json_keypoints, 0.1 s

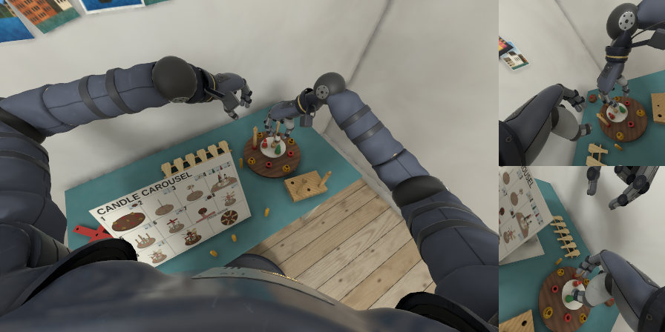R 559 -20 274, 1 -2 -100, 31 95 -2, 30, tips 15 24 124, 24 69 126, 6 69 125, -10 40 66, -21 39 59. L 520 100 397, 21 -15 -97, -88 40 -25, 30, tips 15 -24 125, 24 -69 126, 6 -69 126, -10 -40 66, -21 -39 59. Base. Camera 119 11 753, 52 8 -85, 15 -99 0
{"right": {"points": [558.8, -16.9, 393.6, 551.7, -43.7, 274.2, 567.2, 4.0, 273.1], "thumb": [15.0, 24.1, 124.5], "index": [23.9, 69.3, 125.6], "middle": [6.3, 69.2, 125.1], "ring": [-9.8, 40.1, 65.8], "little": [-21.4, 38.6, 59.3]}, "left": {"points": [494.7, 117.9, 512.6, 497.8, 110.1, 390.3, 542.2, 89.9, 403.1], "thumb": [15.1, -23.8, 125.0], "index": [23.9, -69.3, 125.5], "middle": [5.9, -69.2, 125.8], "ring": [-9.7, -40.2, 66.0], "little": [-21.0, -39.4, 59.3]}, "base": [0.0, 0.0, 0.000]}

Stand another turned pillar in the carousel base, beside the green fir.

{"right": {"points": [533.0, -50.7, 369.5, 523.1, -75.3, 249.8, 543.3, -29.7, 249.2], "thumb": [15.2, 23.8, 124.5], "index": [23.9, 69.4, 125.6], "middle": [6.3, 68.9, 125.0], "ring": [-9.8, 40.0, 65.4], "little": [-21.2, 38.6, 59.3]}, "left": {"points": [494.4, 117.8, 512.7, 497.5, 110.1, 390.3, 542.1, 89.8, 403.2], "thumb": [15.3, -23.0, 124.9], "ring": [-9.8, -40.4, 65.6], "little": [-20.8, -39.4, 59.3]}}
